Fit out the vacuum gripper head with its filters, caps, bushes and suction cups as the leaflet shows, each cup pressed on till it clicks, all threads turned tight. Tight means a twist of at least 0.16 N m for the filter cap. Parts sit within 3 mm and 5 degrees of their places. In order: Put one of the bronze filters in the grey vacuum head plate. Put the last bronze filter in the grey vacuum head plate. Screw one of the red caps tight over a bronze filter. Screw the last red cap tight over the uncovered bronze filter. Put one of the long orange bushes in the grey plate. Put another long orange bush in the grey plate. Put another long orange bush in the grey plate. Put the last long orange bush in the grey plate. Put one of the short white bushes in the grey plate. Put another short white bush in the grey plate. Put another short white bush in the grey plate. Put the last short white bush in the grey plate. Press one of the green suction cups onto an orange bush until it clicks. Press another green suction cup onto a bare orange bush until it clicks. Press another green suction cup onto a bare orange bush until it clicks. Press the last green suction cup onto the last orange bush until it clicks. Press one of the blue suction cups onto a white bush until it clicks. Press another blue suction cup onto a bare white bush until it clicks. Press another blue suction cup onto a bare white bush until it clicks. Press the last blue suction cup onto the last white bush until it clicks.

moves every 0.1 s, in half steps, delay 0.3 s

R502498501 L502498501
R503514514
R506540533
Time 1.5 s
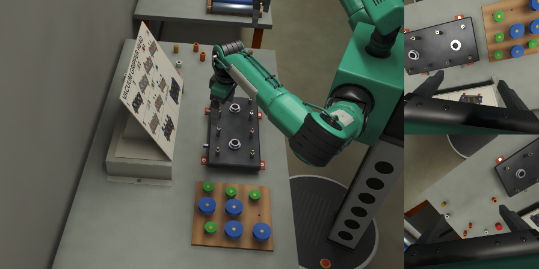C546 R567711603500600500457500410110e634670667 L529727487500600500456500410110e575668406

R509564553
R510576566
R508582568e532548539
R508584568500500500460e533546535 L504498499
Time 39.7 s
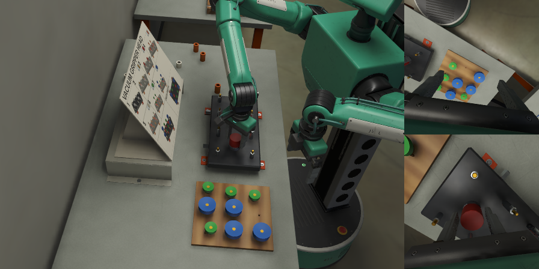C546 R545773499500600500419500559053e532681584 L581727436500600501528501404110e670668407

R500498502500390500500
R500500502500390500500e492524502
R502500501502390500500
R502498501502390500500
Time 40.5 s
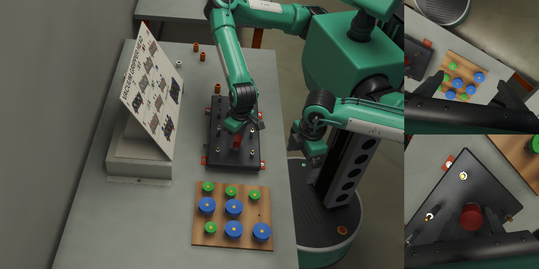C546 R546773498500600500443500418053e528693587 L581727436500600501528501404110e670668407

R500498502500432500500
R502498501500480500500
R502498500500542500500
R502500500498590500500
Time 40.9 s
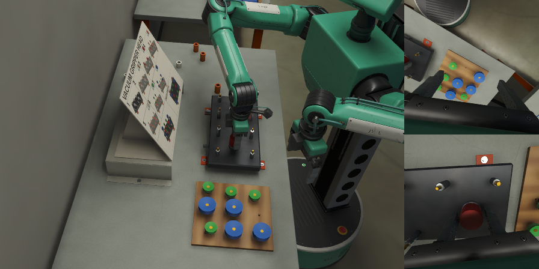C546 R545773499500600500516500401046e526697588 L581727436500600501528501404110e670668407

R502500500498614500500e507478494
R502500500498618500500
R502500500498618500500
R502500500498618500500
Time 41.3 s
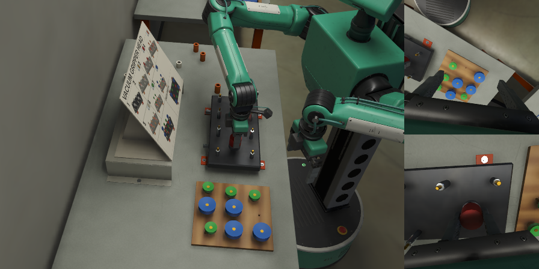C546 R545773499500600500497500400041e527696588 L581727436500600500528501404110e670668407

R502500500499618502500e510474491
R502500500499618502500
R502500500499618502500
R502498500499618502500e514470488
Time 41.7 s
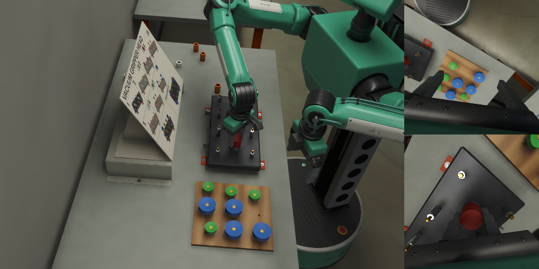C546 R545773499500600501424501435041e528692587 L581727436500600501528501404110e670668407

R502498500499618502500
R502498500499618502500
R500498500499618502500
R500498500499618502500e522462482
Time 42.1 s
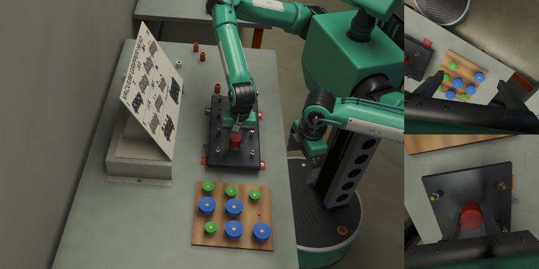C546 R545773499501600500401501513041e530686586 L581727436500600500528501404110e670668407

R500498500500618502500
R500498500500618502500
R500498500500618502500
R500498500500618502500
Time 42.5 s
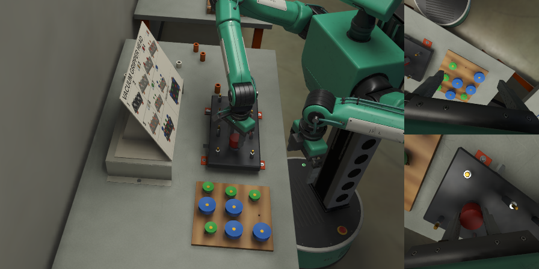C546 R546773499501600500444501583041e533679584 L581727436500600501528501404110e670668407

R500498500500618502500e536458471
R500498500500618502500
R500498500500618502500
R500498502500612502500
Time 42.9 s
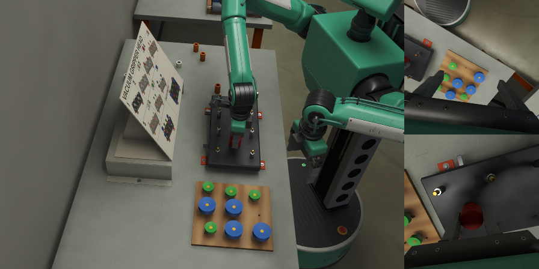C546 R546773499501600499523500597041e538672580 L581727436500600501528501404110e670668407

R500498502500572502500
R500498502500530500500
R500498502500506500500
hold
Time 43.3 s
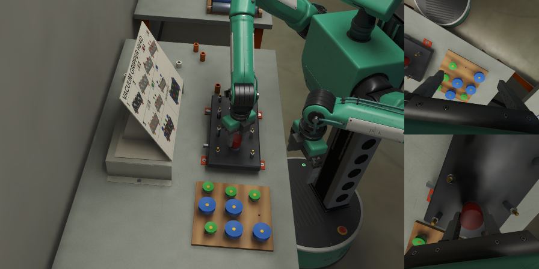C546 R546773499500600500587500549041e546663575 L581727436500600501528501404110e670668407

R500498502500500500512
hold
R500498502500494500500
R502498501500454500500
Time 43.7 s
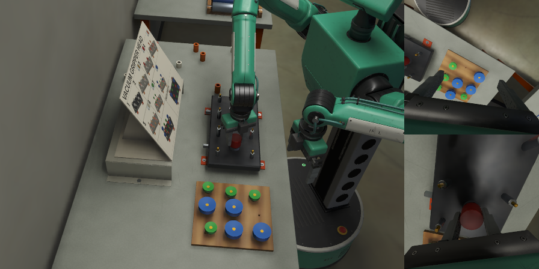C546 R545773499500600500593500537041e548662574 L581727436500600501528501404110e670668407

R502498501500412500500
R501498504500388500500
R501498504500384500500
R500500502500384500500
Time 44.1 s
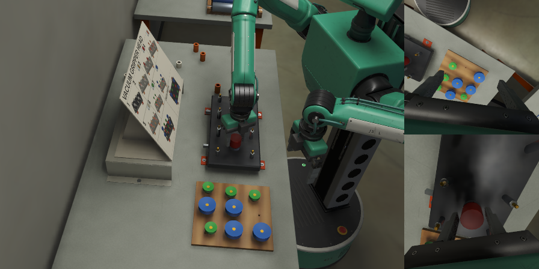C546 R546773499500600500587500549053e547663575 L581727436500600501528501404110e670668407

R502500501500384502500
R502500501500384502500
R502498501500384500500
R500498502500384500500
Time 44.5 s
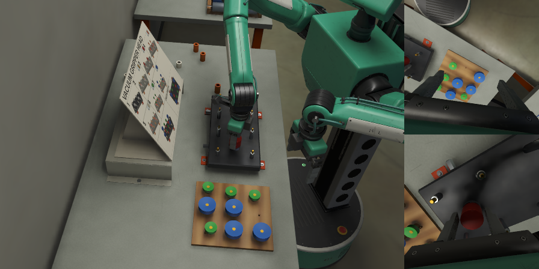C546 R545773499500600500524500597053e539671580 L581727436500600501528501404110e670668407

R501498504500384500500
R501500504500386500500e485532508
R502500501502386500500
R502498501502384500500
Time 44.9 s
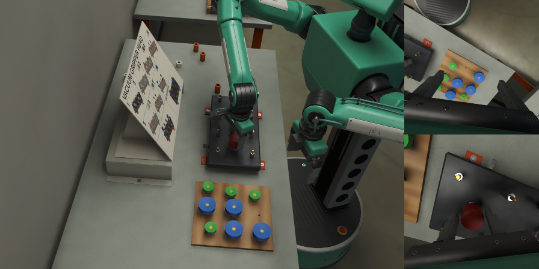C546 R545773498500600500444500583053e533680583 L581727436500600501528501404110e670668407

R502498501500384500500
R500498502500384500500
R501500504500384500500e489526507
R502500501500384500500
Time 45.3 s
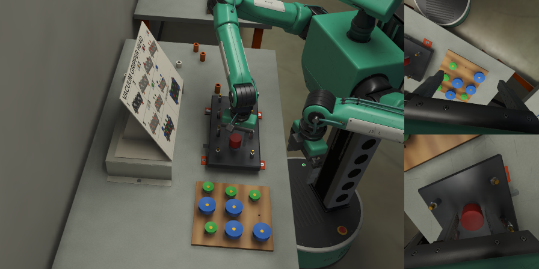C546 R546773499500600501401500515053e530686585 L581727436500600501528501404110e670668407

R500498502500384500500
R502498501502384500500
R501498504502384500500
R501498504500384500500e495518503
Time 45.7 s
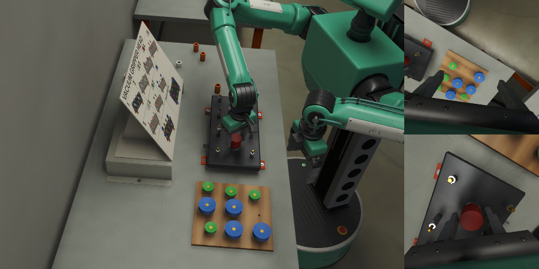C546 R545773499500600500423500436053e528692587 L581727436500600501528501404110e670668407

R501500504500392500479
R502498501500430500500
R502498501500480500500
R502498500500542500500
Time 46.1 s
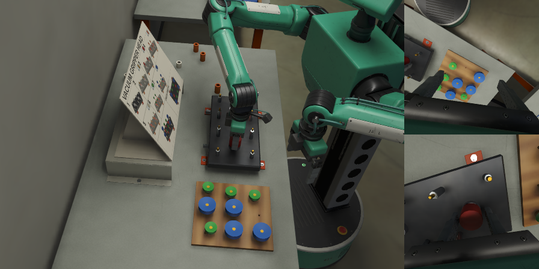C546 R545773499500600500495500400053e526697588 L581727436500600501528501404110e670668407

R502498500500588500500
R502498500498612500500e507478494
R502498500498618500500
R502498500498618500500
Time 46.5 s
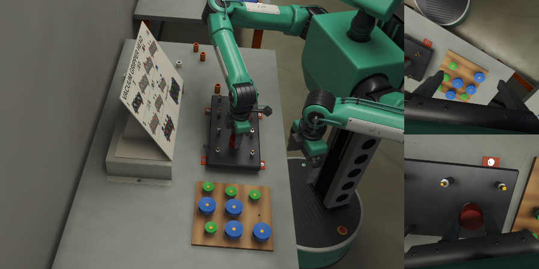C546 R545773499500600500514500401042e526698588 L581727436500600501528501404110e670668407

R502498500498618500500
R502498500498618500500e509476494
R502498500498618500500
R502498500499618502500
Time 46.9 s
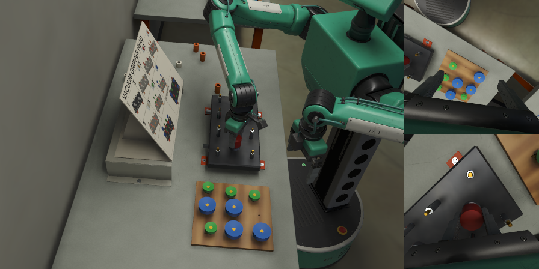C546 R545773499500600500438500421042e528693587 L581727436500600501528501404110e670668407

R502498500499618502500e512472491
R502498500499618502500
R500498500499618502500e518464487
R500498500499618502500
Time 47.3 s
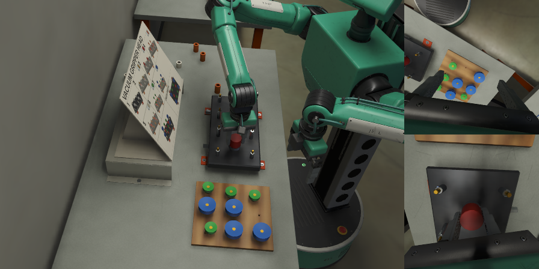C546 R545774499500600501400501493042e529689586 L581727436500600501528501404110e670668407

R500498500499618502500
R500498500499618502500
R502498500499618502500
R502498500500616502500e528460479
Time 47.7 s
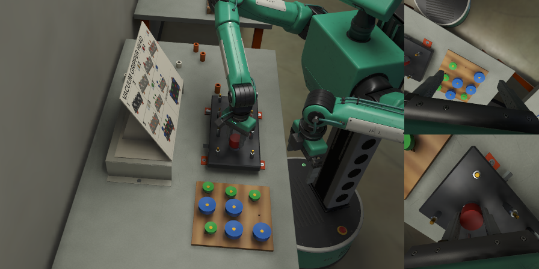C546 R545774499501600500428500570042e532682584 L581727436500600500528501404110e670668407

R502498500500618502500
R502498500500618502500
R502498500500618502500
R502496500500616502500
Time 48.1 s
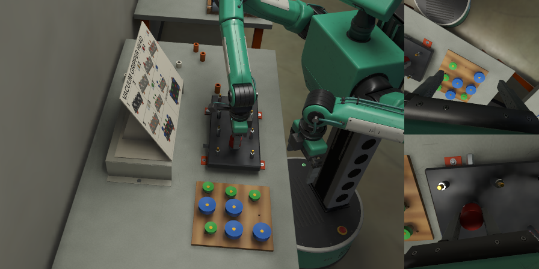C546 R545774499501600500504500600042e537675581 L581727436500600500528501404110e670668407

R502496500500610502500
R500496500500570502500
R500496500500528502500
hold
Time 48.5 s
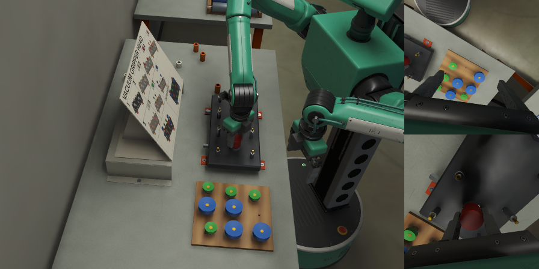C546 R545774499500600500577500564042e543667577 L581727436500600500528501404110e670668407

hold
R500498502500500500500
hold
hold
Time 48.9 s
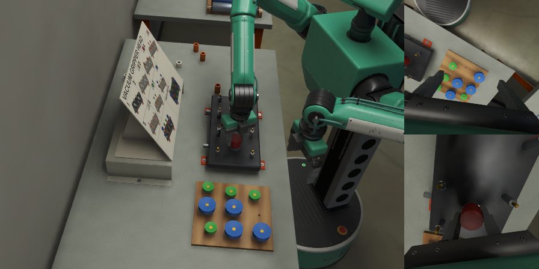C546 R545774499500600500593500537042e546664575 L581727436500600501528501404110e670668407

hold
R500498502500500500512
R502496501500494502500
R502496501500454502500
R502498501500412500500
R499500504502390500500
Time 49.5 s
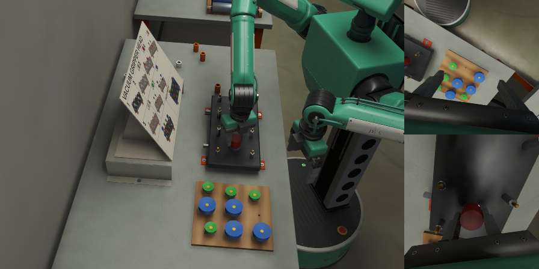C546 R545774499500600500593500537051e546664575 L581727436500600501528501404110e670668407

R499500504500384500500
R503500503500384500500
R502498501500384500500
R502498501500384500500
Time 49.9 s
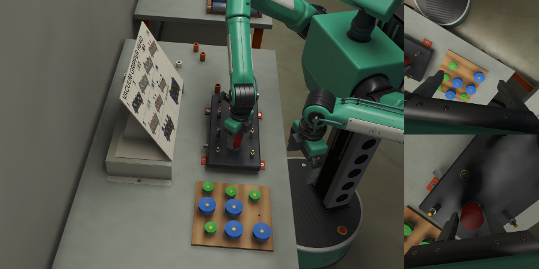C546 R545774499500600500554500584054e542668578 L581727436500600501528501404110e670668407

R500498502500384500500
R500500502500384500500
R500500502500384500500
R503500503500384500500e485530508
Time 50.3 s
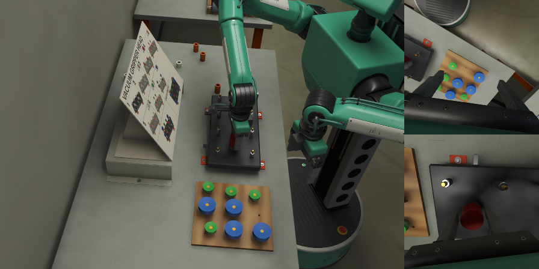C546 R545774499500600500474500596054e535677582 L581727436500600501528501404110e670668407

R503498503500384502500
R502498501500384500500
R500498502500384500500
R500500502500384500500
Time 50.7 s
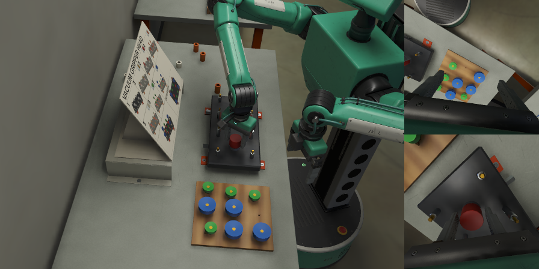C546 R545774499500600500411500545054e531684585 L581727436500600501528501404110e670668407

R501500504500384500500
R502498501502384500500e494522499
R502498501502384500500
R502498501500384500500
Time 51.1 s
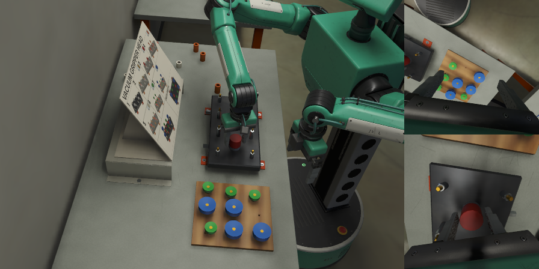C546 R545774499500600500411500454054e528692587 L581727436500600501528501404110e670668407

R501500504500384500500
R501498504500384500500
R500498502500384500500e497518497
R502498501500384500500
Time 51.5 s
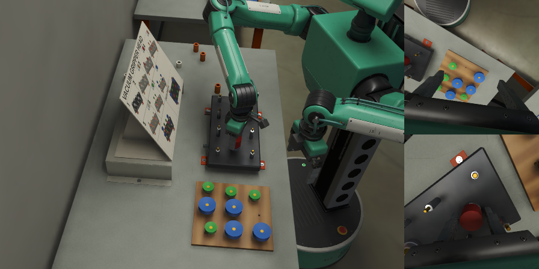C546 R546774499500600500465500406054e527695588 L581727436500600501528501404110e670668407

R502498501502390500479
R501498504502430500500
R500498502500480500500
R502500501498540500500
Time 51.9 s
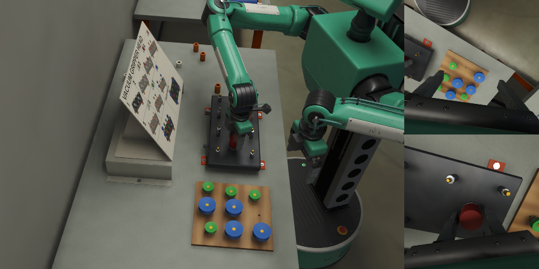C546 R546774499500600500545500411054e526699589 L581727436500600501528501404110e670668407

R502500501498586500500e503486497
R502500501498608500500
R502500501498612500500
R502500501498612500500
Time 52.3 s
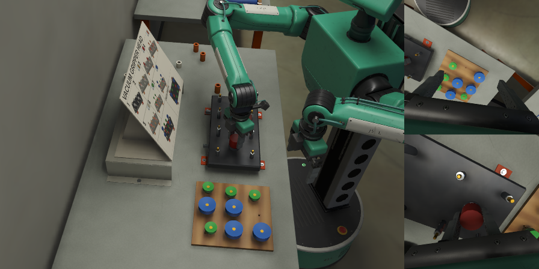C546 R545774499500600500546500411041e525701589 L581727436500600501528501404110e670668407

R502500501499612502500e507480494
R502500501499612502500
R502500501499612502500
R500500502499612502500e508476492
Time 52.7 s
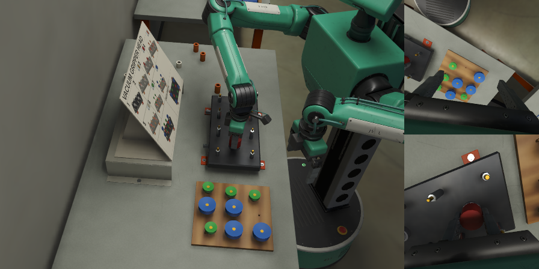C546 R545774499500600500468500405041e526697588 L581727436500600501528501404110e670668407

R500500502499612502500
R500500502499612502500
R500500502499612502500
R500500502499612502500e514470488
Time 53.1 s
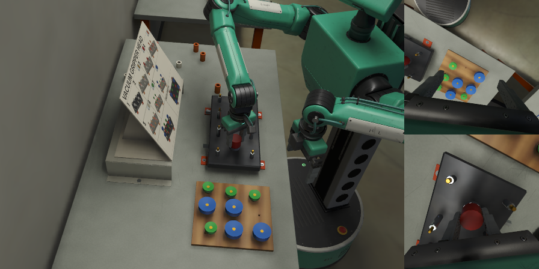C546 R545774499501600500410501457041e528692587 L581727436500600500528501404110e670668407

R500500502499614502500
R500500502499612502500
R500500502500612502500
R500500502500612502500
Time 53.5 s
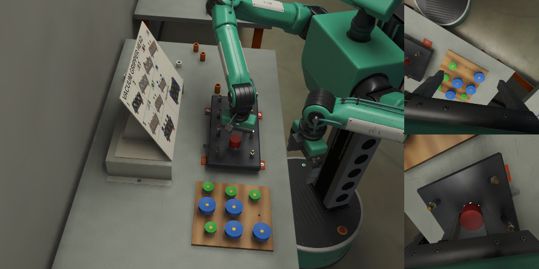C546 R545774499501600500407501536041e530687586 L581727436500600501528501404110e670668407

R500500502500612502500e522464480
R500498502500612502500
R500498502500606502500
R500498502500568502500
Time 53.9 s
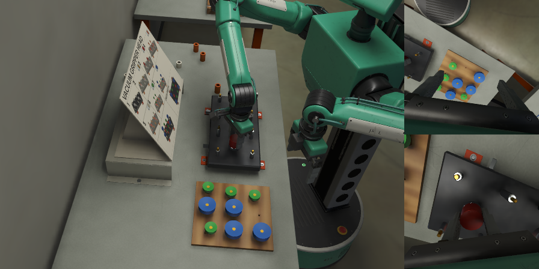C546 R545774499501600499471501596041e534679583 L581727436500600500528501404110e670668407

R500498502500526502500
hold
hold
R500498502500518502500
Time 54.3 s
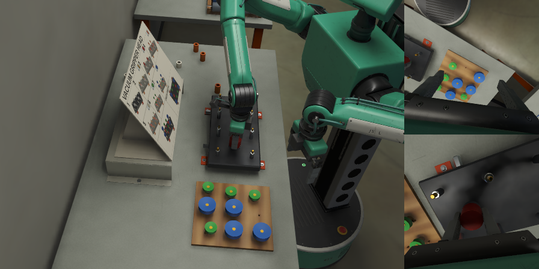C546 R545774499500600499520501598041e537674581 L581727436500600501528501404110e670668407

R500498502500538502500
R500498502500546502500
R500498502500546500500
R500498502500546500500
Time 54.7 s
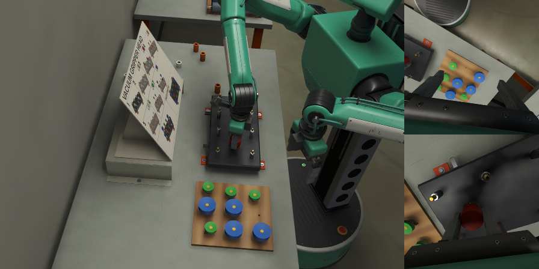C546 R545774499500600499529501596041e537674581 L581727436500600501528501404110e670668407

R500498502500544502500
R500498502500528500500
R500498502500512500500
hold
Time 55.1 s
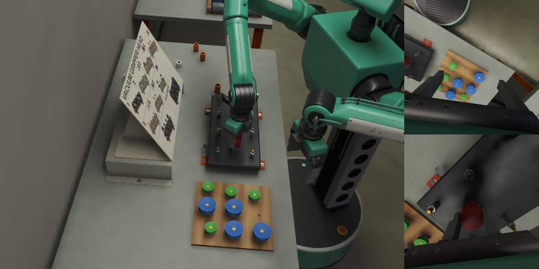C546 R545774499500600499559500581041e539671579 L581727436500600501528501404110e670668407

hold
R500498502500514500500
R500498502500524500500
R500498502500520500500
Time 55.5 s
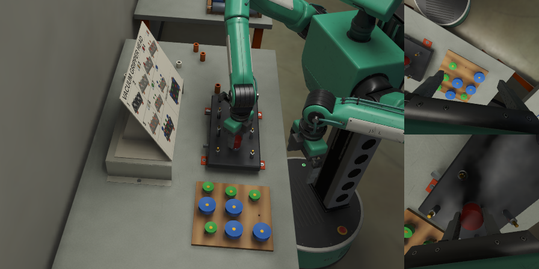C546 R545774499500600499565500576041e541670579 L581727436500600501528501404110e670668407

hold
hold
R500498502500502500512
hold
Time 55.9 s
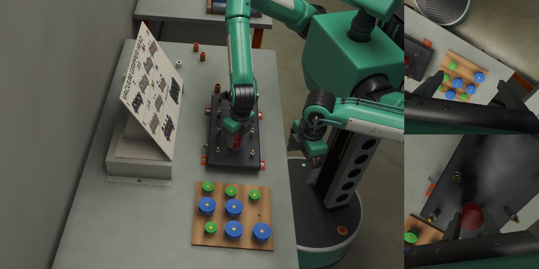C546 R545774499500600500573500568041e541669578 L581727436500600501528501404110e670668407

hold
hold
R503498503500494500500
R503498503500462500500
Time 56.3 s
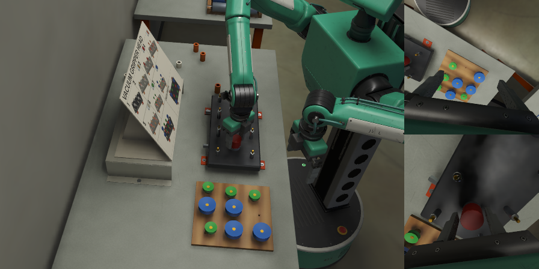C546 R545774499500600500574500567053e542668578 L581727436500600501528501404110e670668407

R502498501500426500500
R500500502502406500500
R500500502500402500500
R502500501500402500500
R501492504500408500500
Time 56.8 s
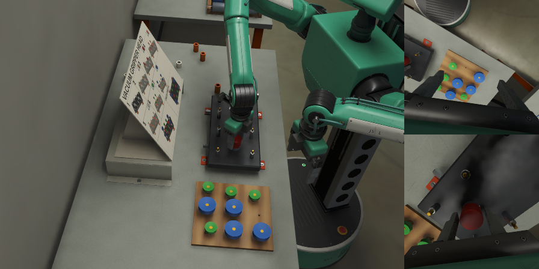C546 R546774499500600500554500584053e539671579 L581727436500600501528501404110e670668407

R501464504500438502500
R499430506500466500509
R493408520500474500500
R481410542500468500500
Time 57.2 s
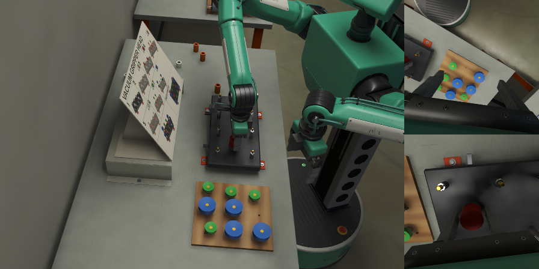C546 R545773499500600500481500598053e534678584 L581727436500600501528501404110e670668407

R468436570500464500500e493480580
R456468591500464500500e486496594
R451494601500464500500e482510601
R449504601500462500500e484520601
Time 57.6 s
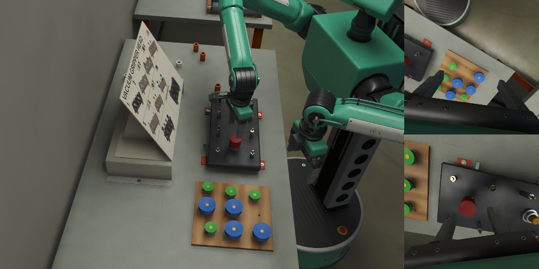C546 R544758503500600500463500593062e535672591 L581727436500600501528501404110e670668407

R451508603502462500500e487524600
R451508603502462500500e493526598
R451508603500462500500e500528599
R451508603500462500500e505528596
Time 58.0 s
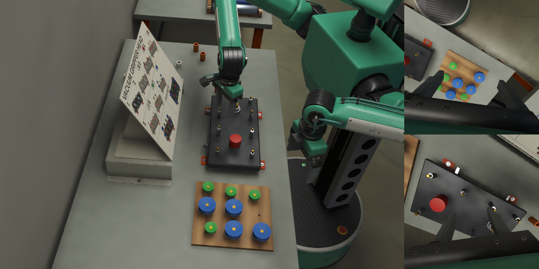C546 R533755522499600499440500580062e532673612 L581727436500600501528501404110e670668407

R451508603502464500500
R451506601502464500500
R449508601500462500500
R449506601500462500500
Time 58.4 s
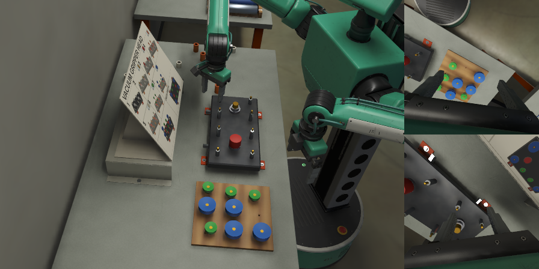C546 R523757543500600499420500560062e532678634 L581727436500600501528501404110e670668407

R451508603502462500500e525528578
R451508601502462500500e527524569
R451508601500462500500e528530565
R451508601500462500500e530530563
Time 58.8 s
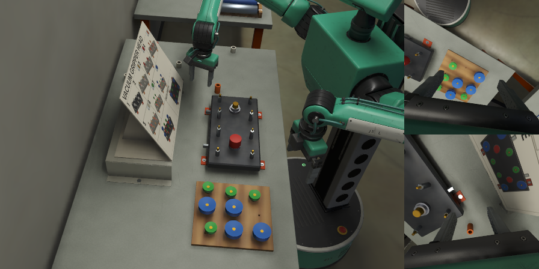C546 R512758564500600499407500537062e536686653 L581727436500600501528501404110e670668407

R451508601500462502500e530528556
R449506601500462502500e528526549
R451508601502462500500e527526545
R450506599502462500500e526524539
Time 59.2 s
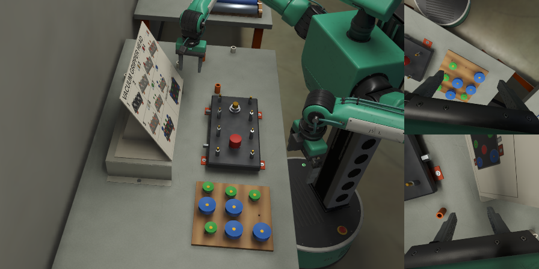C546 R500760587500600499400500507062e544693671 L581727436500600501528501404110e670668407

R451508601500462500500e522522532
R451508601500464502500
R451506601500464502500
R450506599500462500500
